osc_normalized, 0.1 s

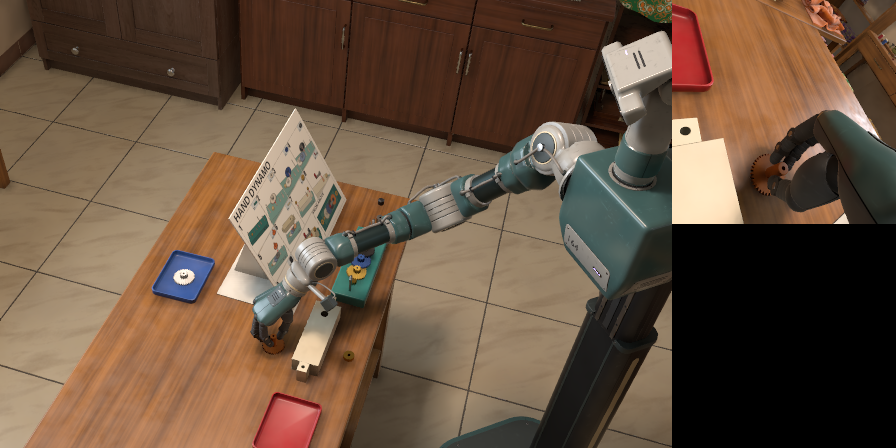R 601 -292 31, 0 -1 -100, 100 9 0, 11, tips 16 32 124, 25 58 126, 7 58 125, -10 43 56, -22 42 51. Base. Camera 969 752 1481, -31 -64 -70, -92 38 6

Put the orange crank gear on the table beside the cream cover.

[-0.001, -0.002, 0.051, 0.000, 0.000, 0.000, 0.50, 0.000, -0.010, 0.000, -0.006, 0.018, 0.000, -0.001, 0.011, 0.000, 0.000, 0.006, 0.013, 0.000, 0.000, 0.000, 0.000, 0.000, 0.000]
